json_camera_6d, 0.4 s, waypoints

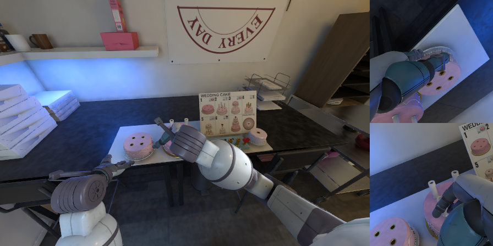R -105 74 570, -67 40 62, 42 -48 77, 49, tips 21 11 153, 21 105 155, 9 55 93. L -276 98 554, 7 -72 69, 3 -69 -73, 56, tips 89 -108 107, 47 -179 117, 8 -190 126. Base. Head -18 37. Camera 1474, 0 -79 -61
{"right": {"position": [-0.105, 0.074, 0.570], "rotation": [-0.609, -0.778, -0.154, 0.421, -0.482, 0.769], "gripper": 0.049, "thumb": [0.021, 0.011, 0.153], "index": [0.021, 0.105, 0.155], "middle": [0.009, 0.055, 0.093]}, "left": {"position": [-0.276, 0.098, 0.554], "rotation": [-0.997, -0.070, 0.023, 0.031, -0.688, -0.725], "gripper": 0.056, "thumb": [0.089, -0.108, 0.107], "index": [0.047, -0.179, 0.117], "middle": [0.008, -0.190, 0.126]}, "base": [0.000, 0.000, 0.000], "head": [-0.321, 0.652]}

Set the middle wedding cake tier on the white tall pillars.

{"right": {"position": [-0.106, 0.074, 0.571], "rotation": [-0.609, -0.778, -0.153, 0.420, -0.481, 0.769], "gripper": 0.049, "thumb": [0.021, 0.010, 0.153], "index": [0.021, 0.105, 0.155], "middle": [0.009, 0.055, 0.093]}, "left": {"position": [-0.281, 0.114, 0.612], "rotation": [-0.999, -0.017, 0.029, -0.005, -0.773, -0.635], "gripper": 0.056, "thumb": [0.088, -0.108, 0.107], "index": [0.047, -0.181, 0.115], "middle": [0.008, -0.194, 0.120]}, "base": [0.000, 0.000, 0.000], "head": [-0.320, 0.652]}
